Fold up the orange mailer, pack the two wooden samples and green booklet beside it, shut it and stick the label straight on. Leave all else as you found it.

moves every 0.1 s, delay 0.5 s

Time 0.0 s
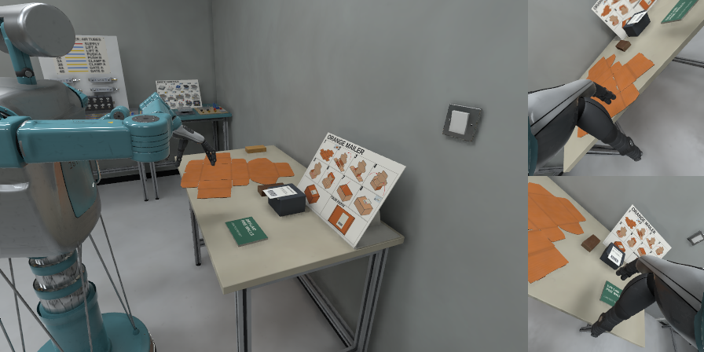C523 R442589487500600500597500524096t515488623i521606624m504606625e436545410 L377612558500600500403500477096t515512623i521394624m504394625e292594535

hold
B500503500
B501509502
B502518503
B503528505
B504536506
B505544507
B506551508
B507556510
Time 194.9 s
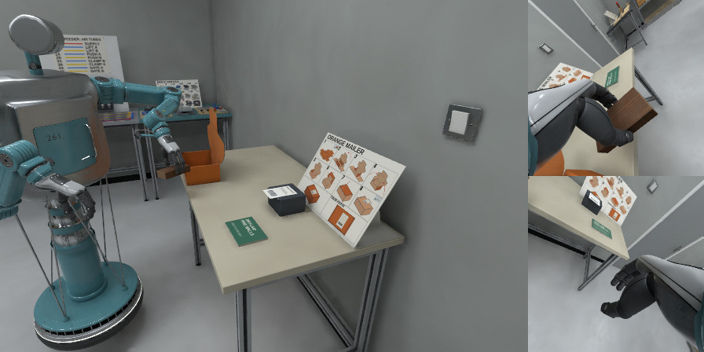C523 R367613437508600500599492489038t515520625i521573625m504573625e288615455 L408612529507600495423509563054t516488624i522419625m504418625e384555622

hold
hold
hold
hold
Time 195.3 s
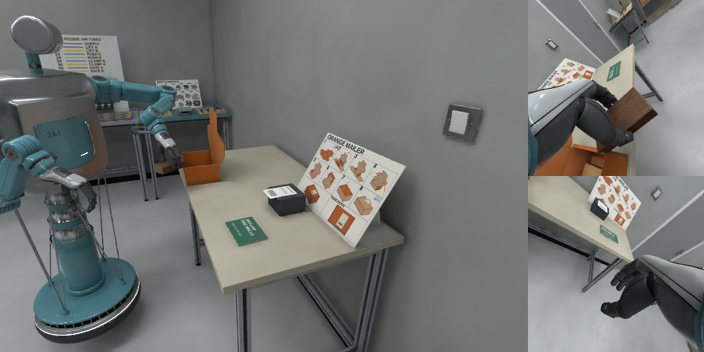C523 R362612447508600499599491491038t515520625i521573625m504573625e285615461 L402612540507600494421509561054t516488624i522419625m504418625e377555630

L503500510500503500500
L506499523501506500500
L510499537501509501500
L512500547502512502500
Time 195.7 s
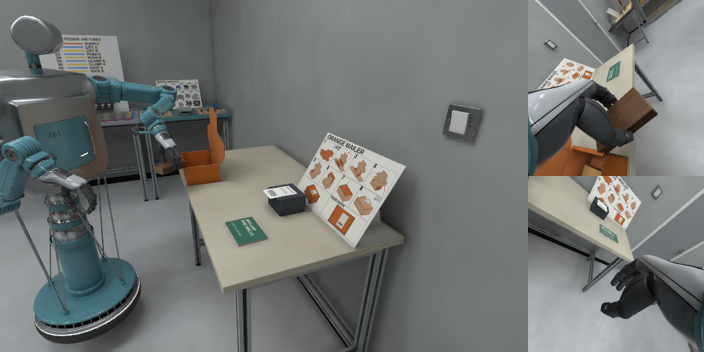C523 R363612446508600500599492491038t515520625i521573625m504573625e285615461 L402612539507600494422509561054t516488624i522419625m504418625e378555630

L514500552502513502500
L515499553502513501500
L515499553501513501500
L515499553502513501500
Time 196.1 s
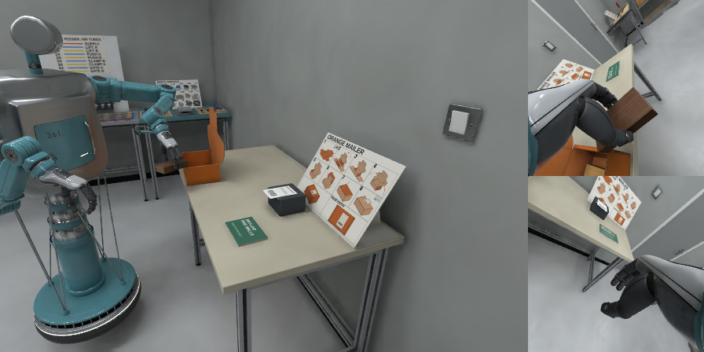C523 R363612446508600500599492491038t515520625i521573625m504573625e285615461 L405612548506600495427508567054t516488624i522419625m504418625e372551638

L515499553502514501500
L514500552502514501500
L514500552502514501500
L513501549502513501500
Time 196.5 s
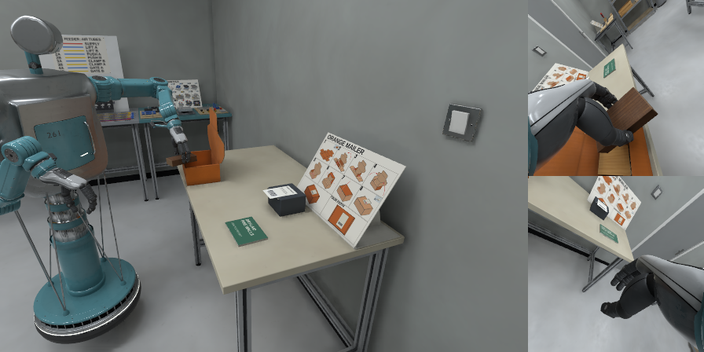C523 R363612446508600500599492491038t515520625i521573625m504573625e285615461 L410612567503600497439504579054t516488624i522419625m504418625e358545649

L509505536501510501500
L505510521501506500500
L502508509501503500500
hold
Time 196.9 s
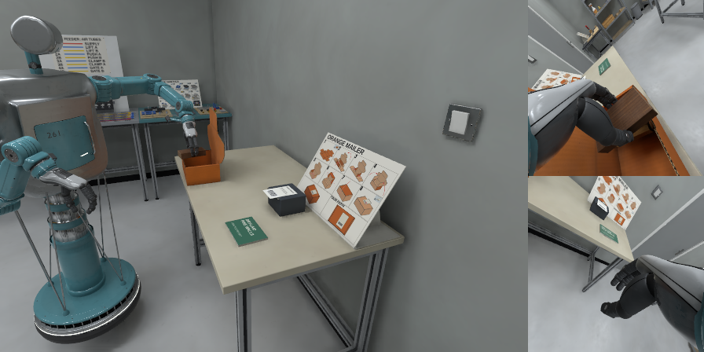C523 R363612446508600500599492491038t515520625i521573625m504573625e285615461 L416612589501600499455502589054t516488624i522419625m504418625e351542653

hold
hold
hold
L501500499
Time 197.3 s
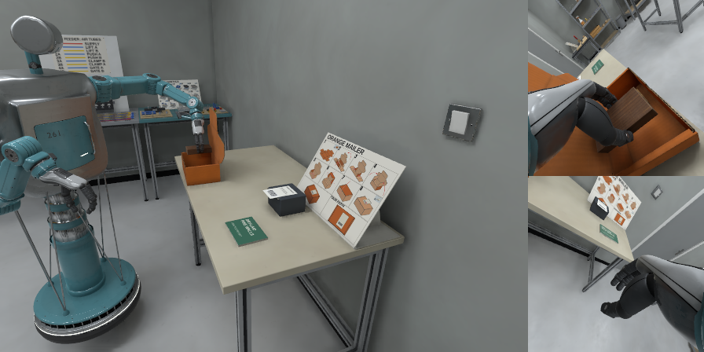C523 R363612446508600500599492491038t515520625i521573625m504573625e285615461 L419615603500600500466500594054t516488624i522419625m504418625e352543652

hold
hold
L500499500
hold
hold
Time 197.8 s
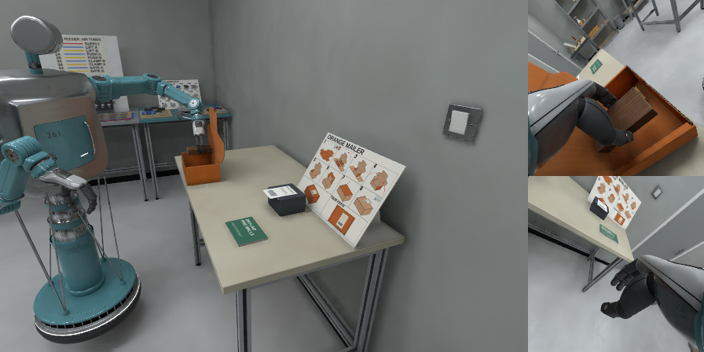C523 R363612446508600500599492491038t515520625i521573625m504573625e285615461 L419615603500600500466500594054t516488624i522419625m504418625e352543652

L500508499
L500518499
L500530500
L501538500
L500543500t503473495m499510498
L500540500
L499530501
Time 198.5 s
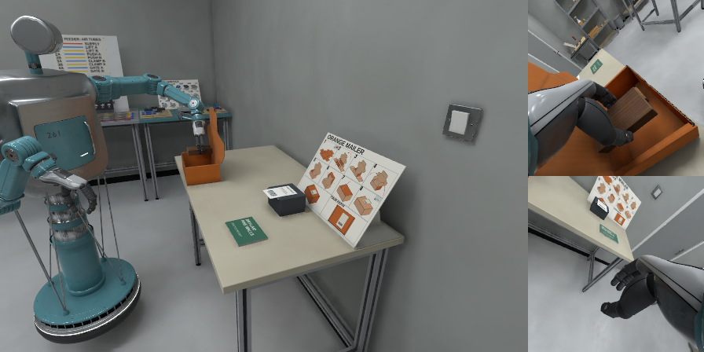C523 R363612446508600500599492491038t515520625i521573625m504573625e285615461 L419618602500600500466500594054t516488624i522419625m504418625e354544652

L500519500
L500509500
hold
hold
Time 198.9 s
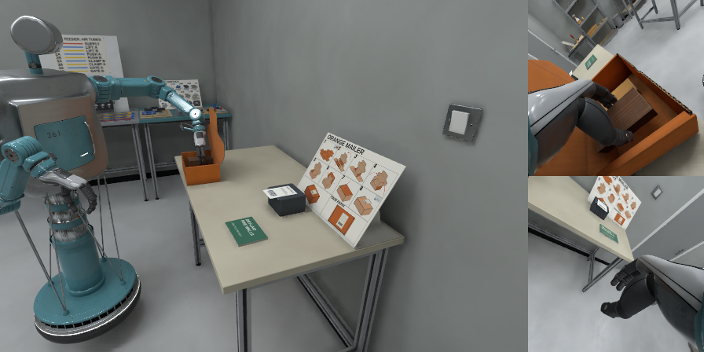C523 R363612446508600500599492491038t515520625i521573625m504573625e285615461 L419635602500600500466500594054t516488624i521419625m504419625e359549648

Lt501472495i499517498m501510498
hold
Lt500485498i500509499m500505499
Lt501500500i501500500m499500500
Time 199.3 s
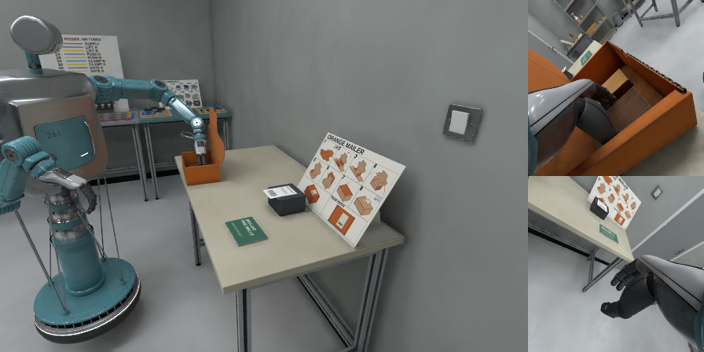C523 R363612446508600500599492491038t515520625i521573625m504573625e285615461 L419639602500600500466500594054t517488624i521419625m503419625e360550647

Lt500501500i500499500m499499500
Lt500501500i500498500m500498500
Lt500501500i500498500m500498500
Lt500502500i500497500m500497500
Lt499506500i500495500m500495500
Lt499504500i500497500m501497500
Lt499502500
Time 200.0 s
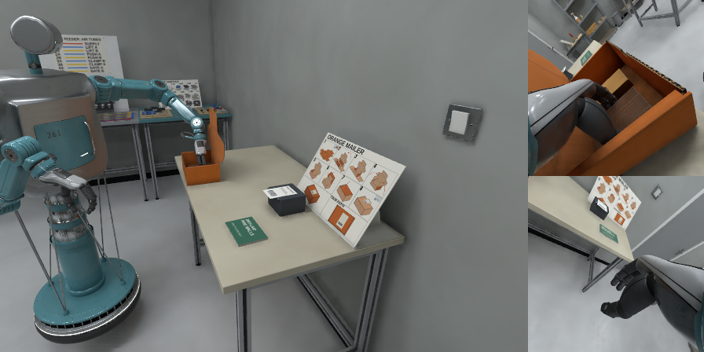C523 R363612446508600500599492491038t515520625i521573625m504573625e285615461 L419640602500600500466500594059t517490624i521417625m503417625e361551647

Lm501499500
L500496500t499499500
L500489500
L499478498
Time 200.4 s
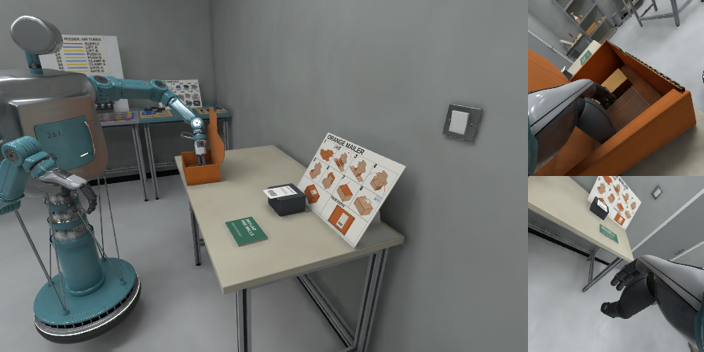C523 R363612446508600500599492491038t515520625i521573625m504573625e285615461 L419640603500600500466500594067t516495624i521412625m504413625e360551647

L498467496
L497460495
L495459494
L495465494
L496474495
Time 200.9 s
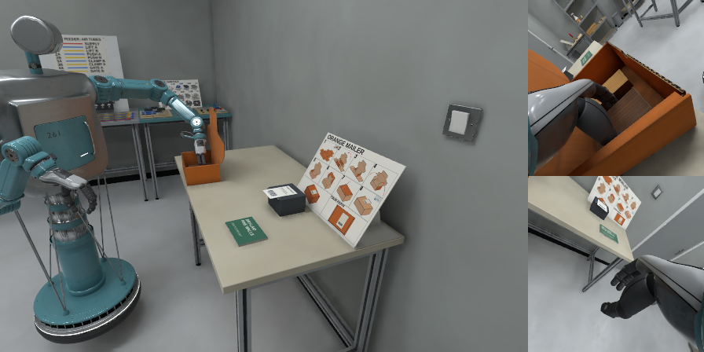C523 R363612446508600500599492491038t515520625i521573625m504573625e285615461 L419637602500600500466500594067t515494624i521412625m504412625e359549648

L498484496
L499493499
hold
L500500500
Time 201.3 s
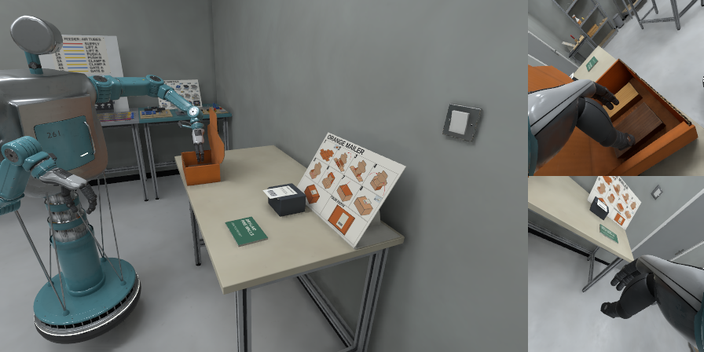C523 R363612446508600500599492491038t515520625i521573625m504573625e285615461 L417619600500600500466500594067t515494624i521412625m504412625e353544652

hold
L500500498t500497500i500503500m500503500
L498500491500498500500t500492500i500508500m500508500
L495499481499495500500t500488500i500512500m500512500
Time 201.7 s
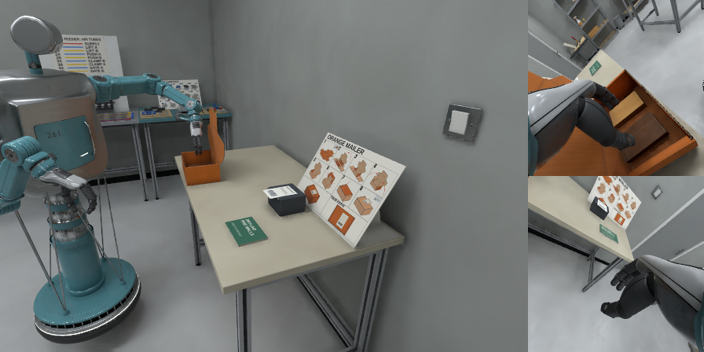C523 R363612446508600500599492491038t515520625i521573625m504573625e285615461 L417615599500600500466500594067t515494624i521412625m504412625e352543653

L491499468499491499500t500489500i500512500m500512500
L489498458499489499500t500490500i500512500m500512500
L488497453498488499500t500490500i500506500m500510500
L487497452498487499500t500492500i500506500m500505500
L486498451498486499500t500497500m500503500
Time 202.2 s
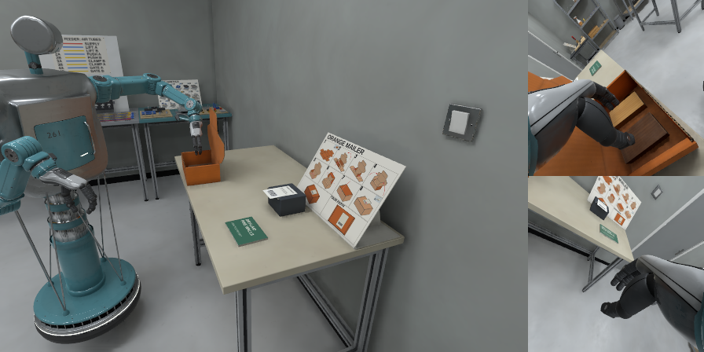C523 R363612446508600500599492491038t515520625i521573625m504573625e285615461 L416615595500600500463500593053t515487625i521420626m504420625e352543652

L486498451498486499500t500499499
L487497451498486499500t500492498i499506498m500504499
L488497452497486498500t500497500i500502500m500501500e529514476
L488497452497486498500t500494499i500504499m500501499
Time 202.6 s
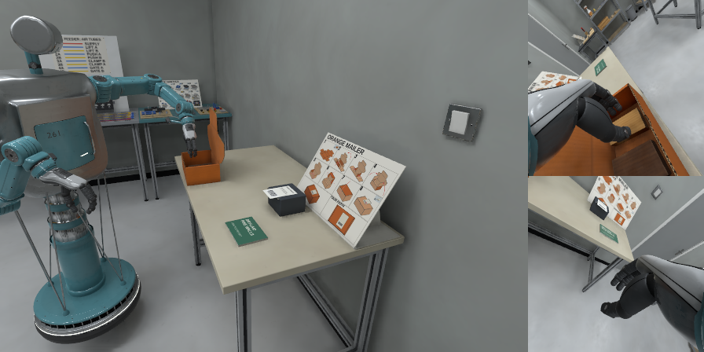C523 R363612446508600500599492491038t515520625i521573625m504573625e285615461 L411614577502600499448502585029t515475625i521431626m504433625e355544651

L489497454498487498500t500503501i500497501m500498501
L491498463498489499500
L494498474499492499500
L496499487
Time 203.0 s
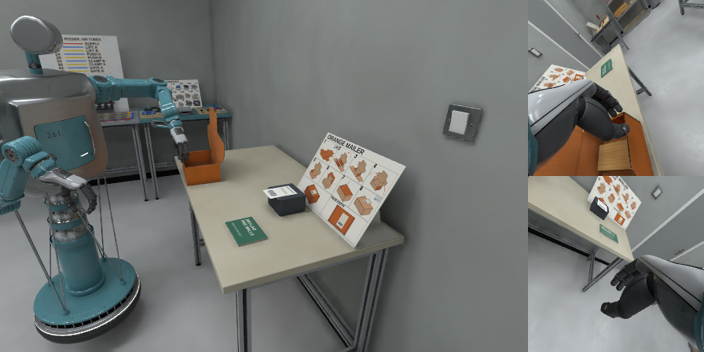C523 R363612446508600500599492491038t515520625i521573625m504573625e285615461 L406613559504600497434505575020t516471623i521436625m504435625e365550643

hold
hold
hold
L500501500
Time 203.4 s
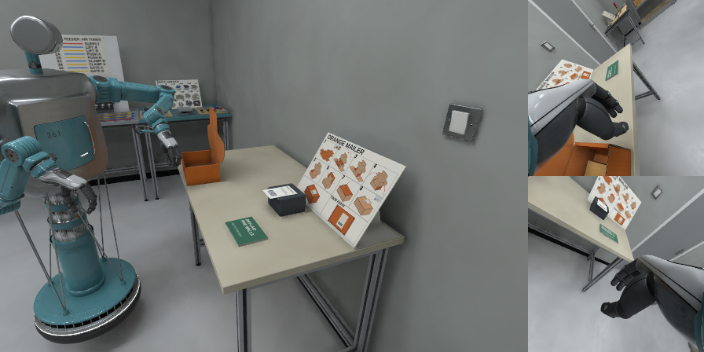C523 R363612446508600500599492491038t515520625i521573625m504573625e285615461 L402612541507600495422509562023t515472624i521434625m504434625e376557631

hold
B502501506
B504502517
B507503529
B510505540
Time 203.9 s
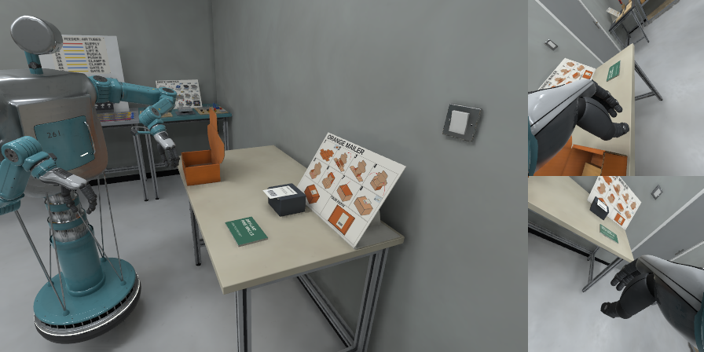C523 R363612446508600500599492491038t515520625i521573625m504573625e285615461 L402612539507600495421509561024t515472624i521434626m504433626e377558630

B512507550
B514508559
B516508566
B517509571
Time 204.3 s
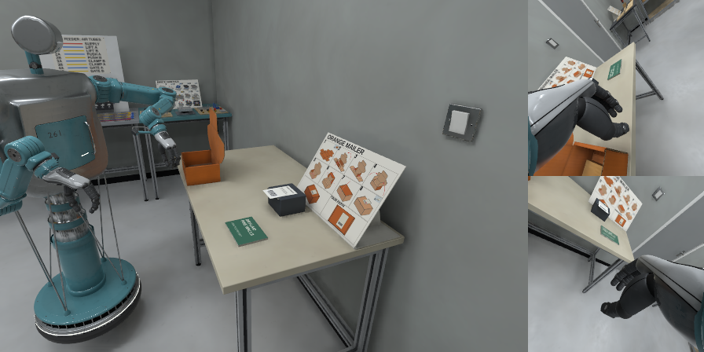C523 R369612450508600500600492495038t515520625i521573625m504573625e290615461 L403612545507600495418509557024t515472624i521434626m504433626e374558634

B518510575
B518510576
B518510576
B517510574
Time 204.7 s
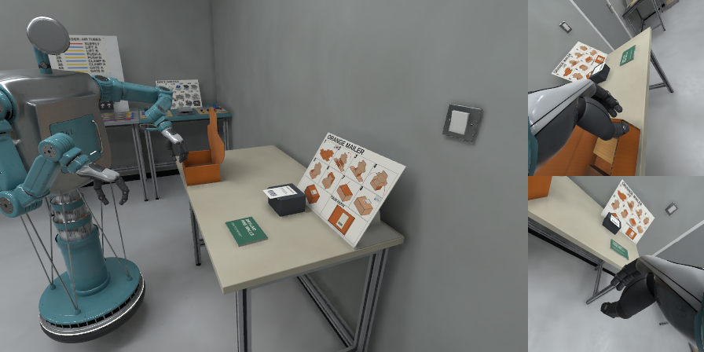C523 R386612465508600501599492510038t515520625i521573625m504573625e310615465 L406612564508600497411509545024t515472624i521434626m504433626e362558650

B516509569
B515508563
B514507556
B511506547
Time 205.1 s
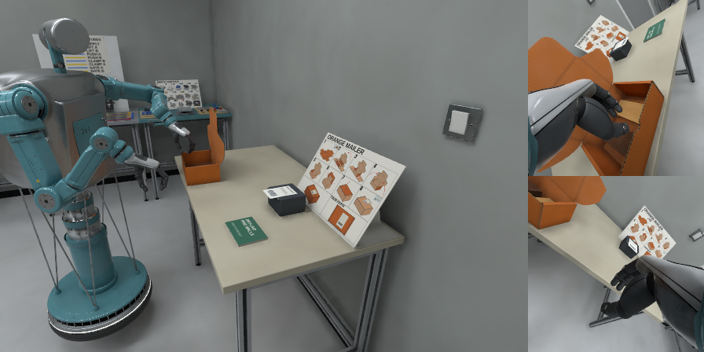C523 R411612497507600503593492535038t515520625i521573625m504573625e335615475 L405612597509600499402509520024t515472624i521434626m504433626e342558668

B509505536
B506503525
B503501513
hold
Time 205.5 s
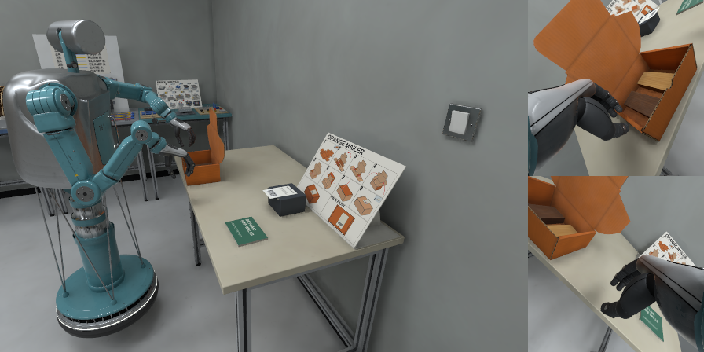C523 R422612521507600504585492551038t515520625i521573625m504573625e353615488 L398612619509600500400509502024t515472624i521434626m504433626e323558679

hold
hold
hold
R508502491500501500500t500497500i500503500m500503500
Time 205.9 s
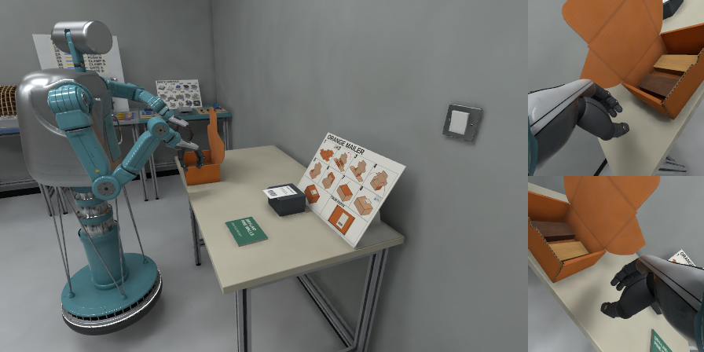C523 R427612536506600505580492560038t515520625i521573625m504573625e360615495 L393612631509600501401509492024t515472624i521434626m504433626e314558682

R516505481500502501500t500492500i500508500m500508500
R526508469499503501500t500486500i500513500m500513500e513495479
R534509461499503501500t500483500i500516500m500516500e516493474
R537509457499504501500t500482500i500517500m500517500
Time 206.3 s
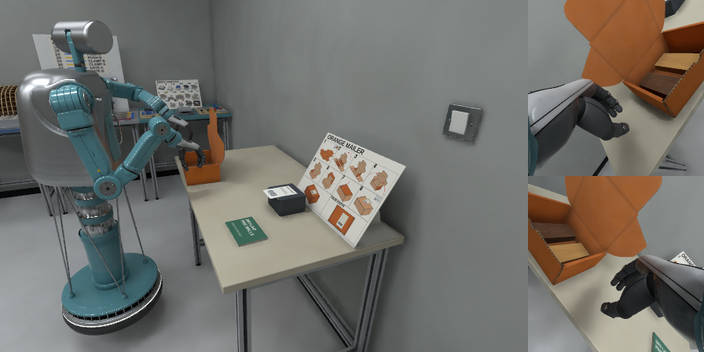C523 R427612536506600505580492560038t515520625i521573625m504573625e360615495 L393612631509600501401509492024t515472624i521434626m504433626e314558682

R537510456499504501500t500482499i500517500m500518500
R537510457499504501500t500483496i500517497m500518498
R537510457499504501500t500483493i500516493m500517494
R537510457499504500500t500488494i500510494
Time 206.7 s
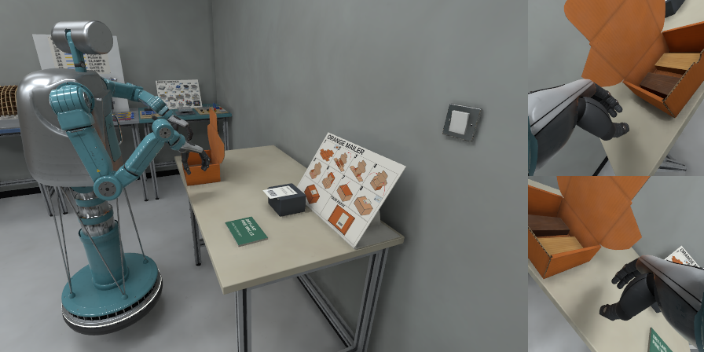C523 R435615527505600504582493557058t515510625i521584625m504584625e364613487 L393612631509600501401509492024t515472624i521434626m504433626e314558682

R537510456499504500500m500506497
R537510457499504501500
R537510457499505501500m500501500e523480481
R537511457499505500500
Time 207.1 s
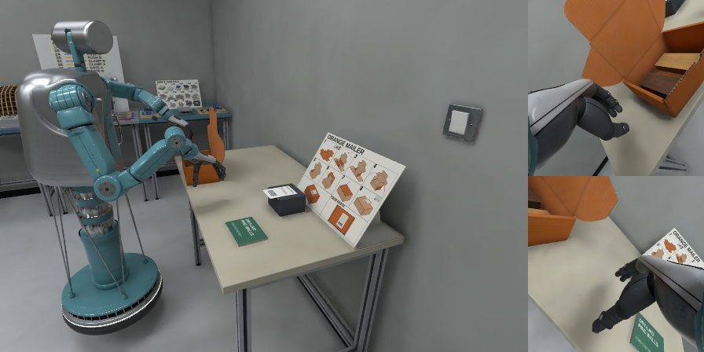C523 R452619506503600503585496552096t515484621i521606624m504609623e372609480 L393612631509600501401509492024t515472624i521434626m504433626e314558682

R537511457499504500500t500500499
R537510457498504501500
R535511460498504501500
R523517472
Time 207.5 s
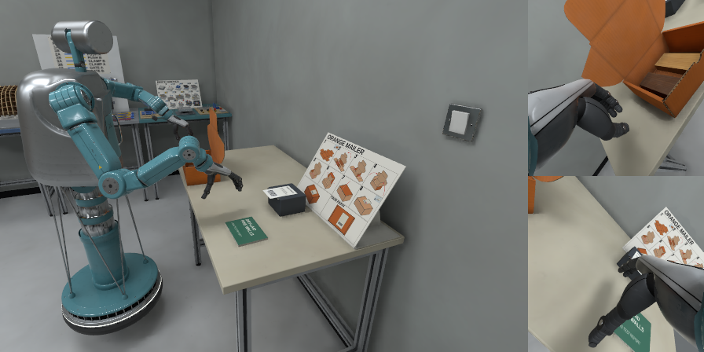C523 R468624488501600502588498547096t515479619i521614619m504615620e382602474 L393612631509600501401509492024t515472624i521434626m504433626e314558682

R511522487
R503516496
R501506500
hold
